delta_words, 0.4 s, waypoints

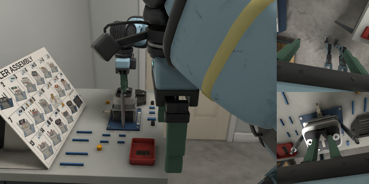R -54 333 828, -1 100 0, 5 0 100, 25. L 43 190 288, 0 100 0, 1 0 100, 110. Base. Camera 471, 0 39 92, 100 0 0

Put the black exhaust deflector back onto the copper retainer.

R open 15 B500500500
